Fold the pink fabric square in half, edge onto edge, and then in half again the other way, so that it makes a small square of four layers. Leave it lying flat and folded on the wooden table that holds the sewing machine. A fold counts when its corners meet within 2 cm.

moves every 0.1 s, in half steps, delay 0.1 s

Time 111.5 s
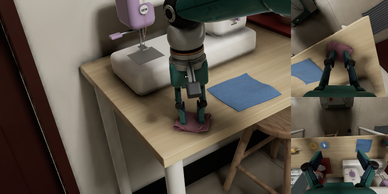C533 R597559416500600500413500452096e659503380 L510612392500600499400500503024e555536339

L501480484529500499540
L499488478535500497540
L500492480536500499540
L500500480536500499540
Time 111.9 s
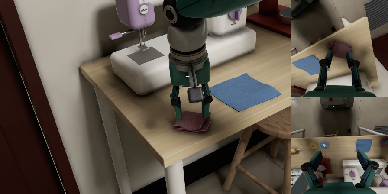C533 R597559416500600500413500452096e659503380 L510608390501599517400500503048e553524329

L500506480536500499534
L500510480533500498500
L499512481530500498500
L499512486523500498500
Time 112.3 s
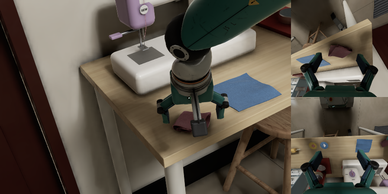C533 R597559416500600500413500452096e659503380 L510609386501592539400500503095e551517318

L499508491516500501500
L499502496
L500498497503500500500
L502498499
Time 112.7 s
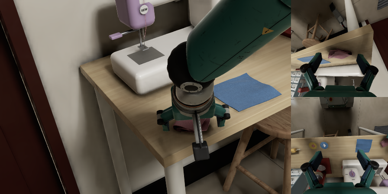C533 R597559416500600500413500452096e659503380 L510612384501585552400500502096e549517313

hold
hold
hold
L502492503494504502486
L503486508487510502460
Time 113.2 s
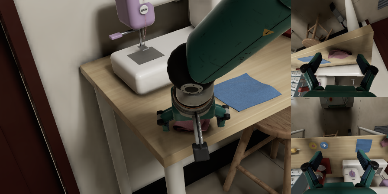C533 R597559416500600500413500452096e659503380 L510612384501585553400500502096e549517313

L504480512479518505460
L502480513473522507460
L502482513469524508460
L502486513467526509460
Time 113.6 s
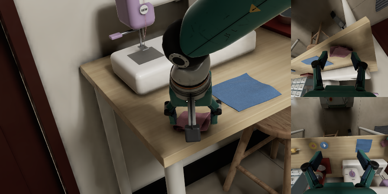C533 R597559416500600500413500452096e659503380 L510609386504592540401498514061e551518318

L501490514468526511460
L503496515470526509468
L502500513470524507500
L501502512473520507500
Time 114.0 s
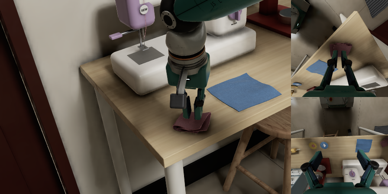C533 R597559416500600500413500452096e659503380 L511607389503599516406497534003e553524329

L501504509480514507500
L502506506488510504500
L501514502494506502500
L500522500
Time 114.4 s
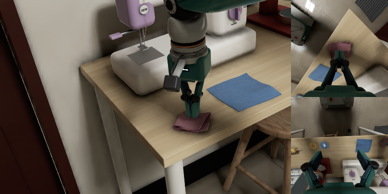C533 R597559416500600500413500452096e659503380 L511609391500600501411500545000e555532337

L502522499
L502518499
L502514499
L500508500
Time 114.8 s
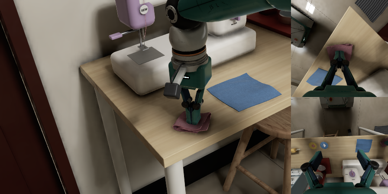C533 R597559416500600500413500452096e659503380 L511614391500600500411500546000e555534338

L499504498
hold
L502504499500492500500
L502504499500482500500
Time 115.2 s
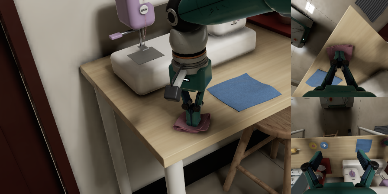C533 R597559416500600500413500452096e659503380 L511614391500600500411500546000e555535338

L500504497499472498500
L500504497499464498500
L500504497500452500500
L500504497500444500500
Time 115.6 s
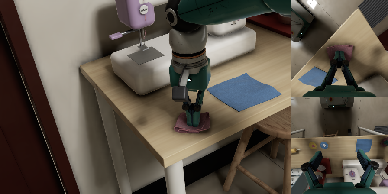C533 R597559416500600500413500452096e659503380 L511614391500600499404500528000e555535339

L502504496502438499500
L502504496502436499500
L503504493500434500500
L503504493500434500500
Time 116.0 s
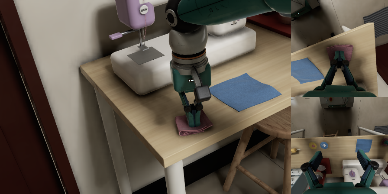C533 R597559416500600500413500452096e659503380 L511614391500600500401500485000e555535338

L503504493500434500500
L504504492499434498500
L503504490499434498500
L503504490500434500500
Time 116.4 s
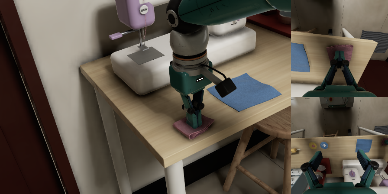C533 R597559416500600500413500452096e659503380 L511614390500600500419500441000e554533337

L503504488500434500500
L503504488500434500500
L503504488500434500500
L505504487499436498500
